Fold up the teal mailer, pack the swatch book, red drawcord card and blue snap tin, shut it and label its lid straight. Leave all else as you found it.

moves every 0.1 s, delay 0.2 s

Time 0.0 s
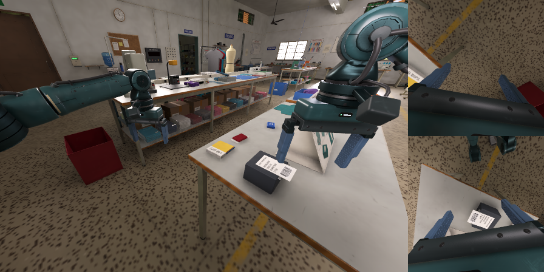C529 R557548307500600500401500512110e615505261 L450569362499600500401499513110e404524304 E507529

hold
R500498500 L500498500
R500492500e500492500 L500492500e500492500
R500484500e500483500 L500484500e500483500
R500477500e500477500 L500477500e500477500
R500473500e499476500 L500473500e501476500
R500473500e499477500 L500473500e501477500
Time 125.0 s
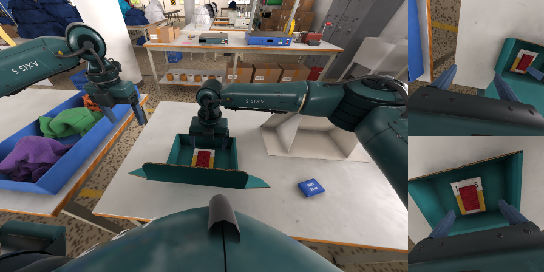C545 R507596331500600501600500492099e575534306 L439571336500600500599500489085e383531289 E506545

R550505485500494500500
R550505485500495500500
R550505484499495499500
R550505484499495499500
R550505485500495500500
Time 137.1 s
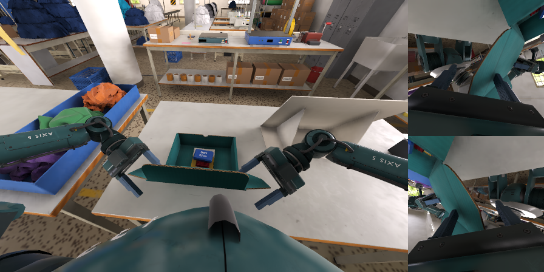C545 R528589288419544462558553438086e628556259 L464591294571544446570447548085e374547273 E506545

R496496504500500500460 L505496503500500500460
R493493508500499499460 L509493507500501501460
R493492509499494495460e490495524 L509492508500506505460
R496493508499489489460 L505493507501511511460
R497494508498484484460 L504494506502516516460e521493536
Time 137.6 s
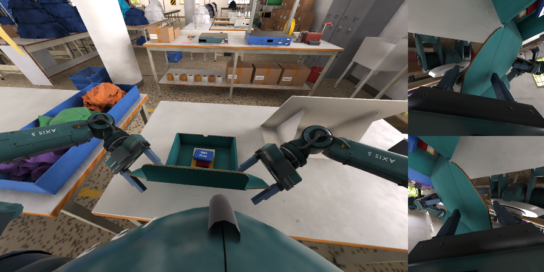C545 R526586290421546459561551440066e626555264 L467588296568546443573449546063e376547277 E506545

R497494507498481482464 L505495505502520519500
R496495505498479480500 L505496504502522520476
R497496504498478479500 L503497503502522521500
R499498503497477478500 L501498501502523522500
R501498502497477478500 L500498501503523522500
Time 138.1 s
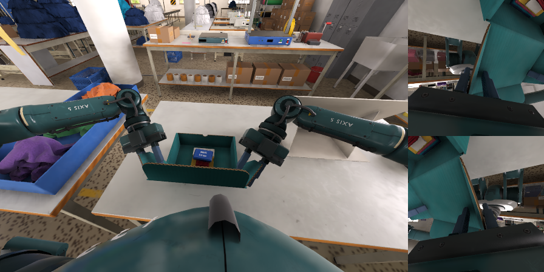C545 R525584293458565437590524465022e610549286 L468586299528565429596476515022e390543297 E506545

R501498501498477478500 L500499501503523522500e545485532
R500498501498480481500e457475526 L500499501502520519500e541480525
R500500500500497497500 L500500500500503503500
R500501499502516515500 L499501499498484485500
R502501499503526524500 L498501499497474475500
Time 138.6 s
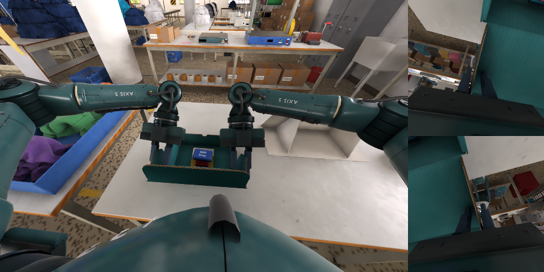C545 R525583294502569427600494496022e592542300 L468585300482569430598507482022e408537310 E506545

R504498501503527526500 L497498501497473473500
R507495503503527526500 L494495504497473473500
R511492505503528526500 L490492508497473474500
R520486508503527525500 L482485513497473475500
R529481510503526525500 L474481516498474475500
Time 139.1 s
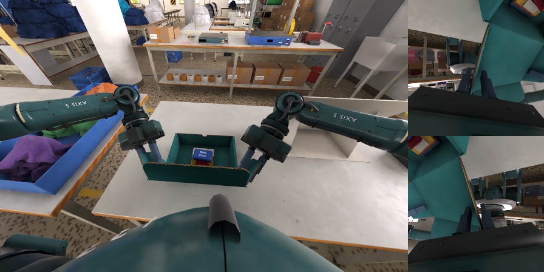C545 R527582295442560444581535454022e615547282 L466584300545559433589464528022e386542293 E506545

R531482507503525525500 L471482513498475475500
R528488500502525525500 L473488506497475475500
R518500489502525525500 L481500494496474475500
R507511480503526526500 L489511483497473474500
R495514480503526526500 L500514481497473474500
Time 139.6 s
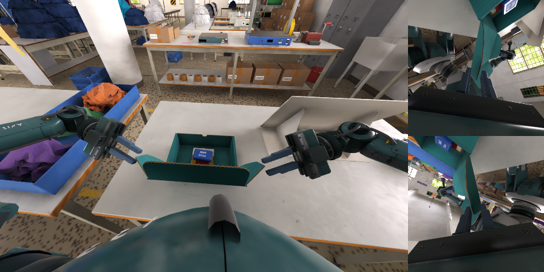C545 R540574297404525484529565429022e633549247 L454576306590525464543435563022e370543265 E506545

R489511487503525524500 L508511486498475476500
R491507495502517515500 L507507493498483485500
hold
R500500500500502501500
R500500500500500500500
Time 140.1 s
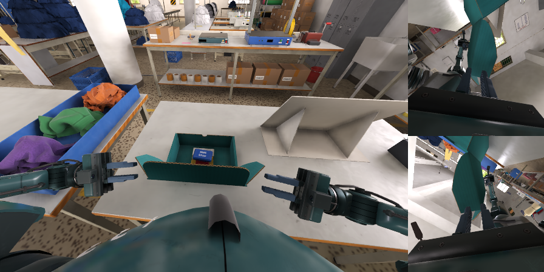C545 R538579291403488523475568431022e635548231 L454582299599488502490432573022e367540250 E506545

R499500499500500500531 L501500500501500500530
R496502498 L504502498
R493504496 L507504495
R488503498 L512503495
R484500502 L516500498
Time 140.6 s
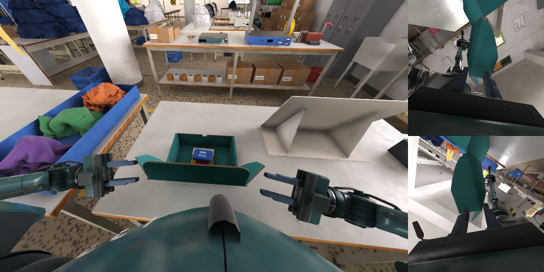C545 R537580290404488523475568431037e635548231 L455582298599488502490432572040e367540251 E506545

R479496508 L521496502500501500500
R476492511500499499500 L525492505500501501500
R473492511500497497500 L529492505500503503500
R471495508500495495500 L530495502500505505500
R471497506499492493500 L530498499501508507500
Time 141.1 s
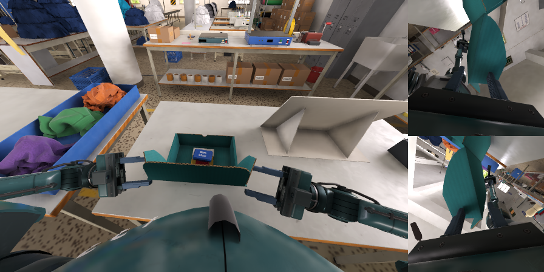C545 R527578293403489522476568431053e634554236 L466581299599489501492432573052e368542254 E506545

R472498505499491492500 L528498498501509508500
R482500503499494494500 L519499498501506506500
R493501501
hold
R500500500500500499500
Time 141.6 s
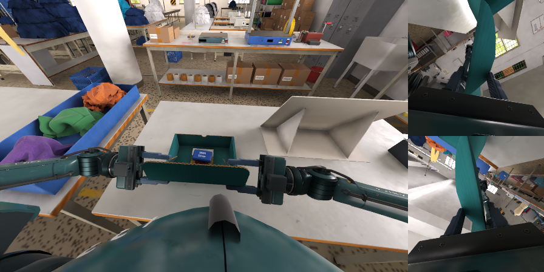C545 R515577295401499511492569428053e631558249 L478580298599500490507431572052e370546263 E506545

hold
hold
R499502498500500500460 L500502498500500500460
R499503496500500500460 L500504497500501500460
R499504495500500500460 L500504496499501500460
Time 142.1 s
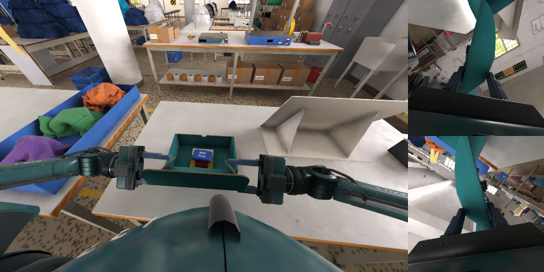C545 R515577295401500511492569428052e631558250 L478580298599500490507430571052e370546263 E506545

R500504495500500500490 L500504496499500500490
R500505496500500500490 L500504495500500500490
R500504496500500500472 L500504495500500501471
hold
R500501499 L500501499
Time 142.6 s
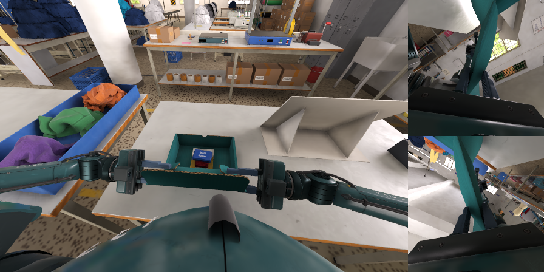C545 R515580293401500511492569428020e631559248 L478582296599500489507431572018e370547262 E506545

hold
hold
hold
hold
R501494510488500501500 L501494509488501502500
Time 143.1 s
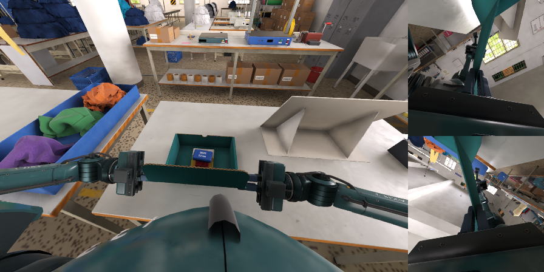C545 R515580292401500511492569428008e631559248 L478582296600499490506431572008e370547262 E506545

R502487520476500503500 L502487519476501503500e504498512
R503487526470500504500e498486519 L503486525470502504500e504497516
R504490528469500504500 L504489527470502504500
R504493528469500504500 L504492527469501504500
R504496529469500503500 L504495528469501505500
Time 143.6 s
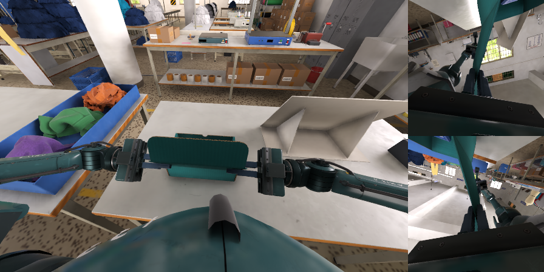C545 R515575300401500511490543410008e630555253 L479577304599499490509457590008e371546266 E506545

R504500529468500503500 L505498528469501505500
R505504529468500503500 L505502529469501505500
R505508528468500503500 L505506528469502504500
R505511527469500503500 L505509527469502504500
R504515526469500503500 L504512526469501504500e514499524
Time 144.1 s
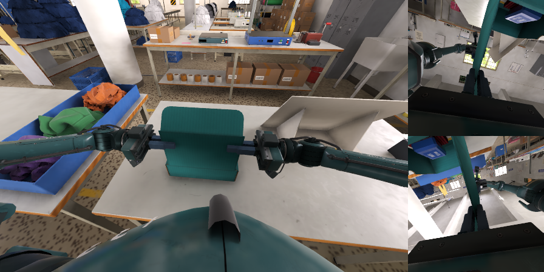C545 R517572317401500511489484402008e627550265 L480575320600499490510516598008e376547278 E506545

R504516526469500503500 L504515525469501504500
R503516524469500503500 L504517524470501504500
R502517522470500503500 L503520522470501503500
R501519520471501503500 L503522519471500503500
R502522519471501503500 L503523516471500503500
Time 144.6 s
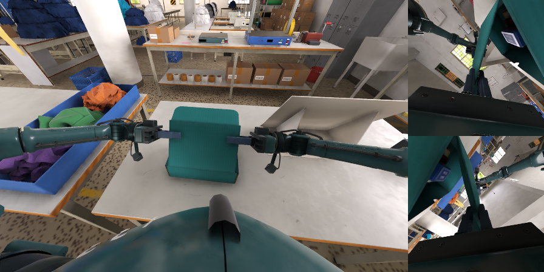C545 R519579328401500510492438422011e622549273 L482581332599500489508562578007e382547287 E506545

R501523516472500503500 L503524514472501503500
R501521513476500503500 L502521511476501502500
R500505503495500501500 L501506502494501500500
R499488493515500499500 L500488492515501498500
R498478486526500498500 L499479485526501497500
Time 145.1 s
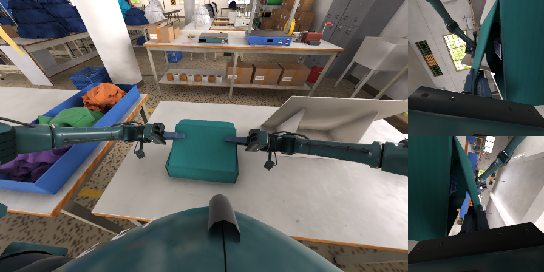C545 R520590336401500510495409459007e615551281 L482592340599501490504591541007e390550295 E506545

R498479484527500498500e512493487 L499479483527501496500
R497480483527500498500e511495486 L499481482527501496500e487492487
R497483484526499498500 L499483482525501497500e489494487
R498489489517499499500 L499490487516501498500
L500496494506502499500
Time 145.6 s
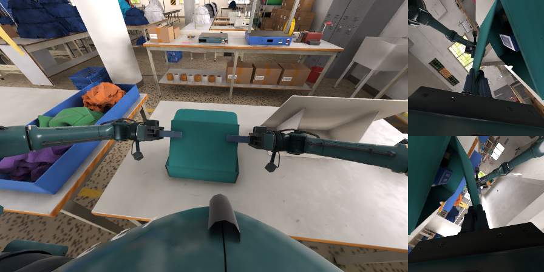C545 R519579329401501511491436424007e621548275 L482581333600500491507564577007e384547289 E506545

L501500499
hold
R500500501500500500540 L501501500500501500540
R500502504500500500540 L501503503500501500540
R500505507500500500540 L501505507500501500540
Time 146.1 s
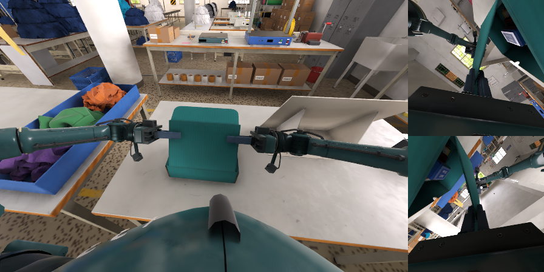C545 R519578327401500511491444418007e622548273 L481580331600500490508556583008e381547286 E506545

R500506508500500501540 L501505508500501500540
R501505508500500501540 L501505508500501500540
R502505507500499500540 L499505508500500500540
R505505507500500500534 L496505508500500500532
R511505506500500500500 L490505508
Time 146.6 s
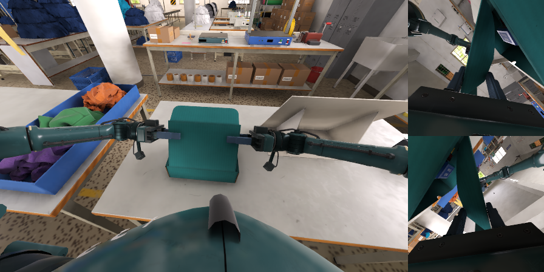C545 R519580331401500511491444418050e621550274 L482582334599500489509556582052e384548289 E506545

R518504505 L484504509
R525503501 L477503507
R529501497 L472501504
R530499496 L469500502
R528499496 L471499502
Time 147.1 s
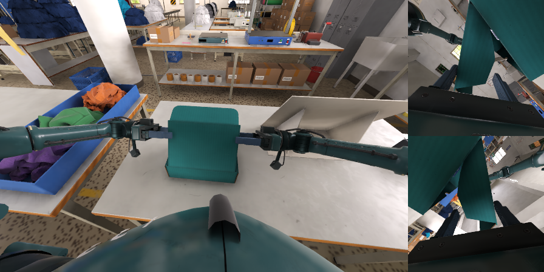C545 R528582332401500511491444417080e622549273 L474584338599500489509556582080e384548289 E506545

R518500497 L482499501
L493500501
L499500500
hold
R500497500500500499510 L500500499502501501520
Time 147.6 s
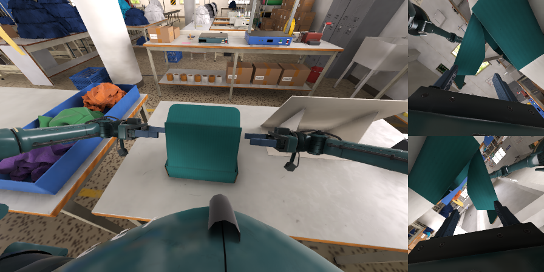C545 R537582331401500511491444417080e625548267 L464584338599500489509556582080e381547285 E506545

R502480495501497493500 L496499493512509505500
R504462490502494486500 L490497486522518510500
R505451487502493483500 L487496483528523514500e503481507
R505451486502492482500 L486497483529524515500
R503452487503491481500 L486497484529524514500
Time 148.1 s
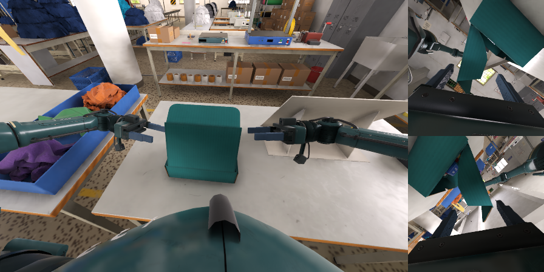C545 R538571328401513505489447416090e627541265 L461583334596514474519539590100e381545286 E506545

R499454488503490478500 L485498485529524514500
R486461490504487471500e480448515 L486499486529524514500
R473472493505484464500e463437529 L487500487529524514500
R461487499505483461500 L489501487528523514500
R456499502505483461500 L491501487529523515500
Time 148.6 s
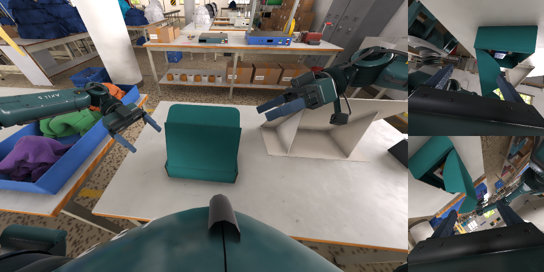C545 R535549322416554490485459410090e625519264 L454582327570556455554500584100e381536287 E506545

R454505504505483461500 L496503486529523515500
R457507506506484464500 L500505486529524514500e497486493
R467518508505488473500 L506508485528524514500e499489497
R482530511503493484500 L512510484528523514500e502491501
R495535518501497493500 L520513483529523514500e506491507
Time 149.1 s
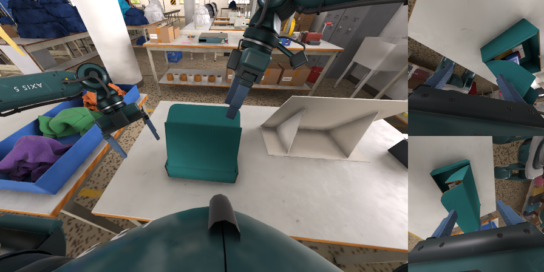C545 R514550324474595480491477403090e588491284 L452584319534590472586482548100e379529283 E506545

R501533525 L525514482529523514500
R503533527 L531515482526522513500
R503535527 L537515483523519511500
R503537524 L542516486517514508500
R502536520 L545516489511509505500e561493546
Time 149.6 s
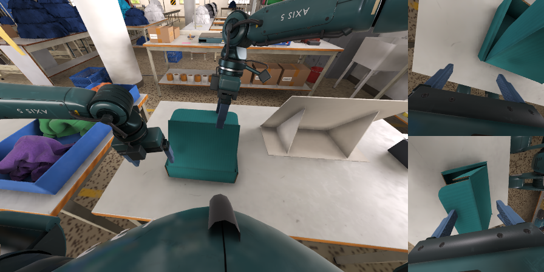C545 R512568336485597481492479402090e572499295 L466591309506599516600495498100e390523295 E506545

R502523512 L548517491505504502500e565498540
R501509504 L549517492
R500501500 L547518495
R500502498 L542521499
R499511493 L528526507
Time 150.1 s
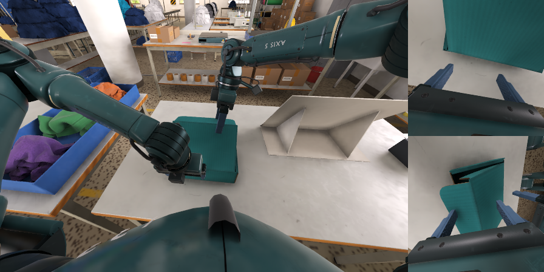C545 R513578342484597481493480402090e570505299 L488599305502597526599500489100e416521312 E506545

R498520486 L513528513
R497522479 L503519511
R497519478
R499521487 L500501504
R500525498 L500500503501499500500
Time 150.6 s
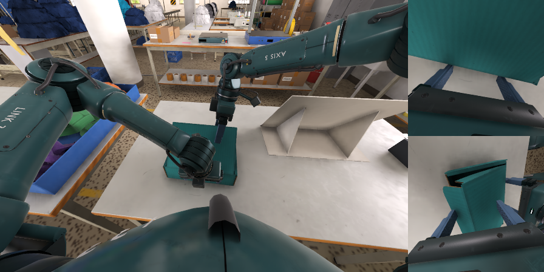C545 R512585336484597482492480402091e572505299 L498610308503597525599500489099e431530317 E506545

R501526504
R501522506 L499499503
R501514504
hold
L499499503
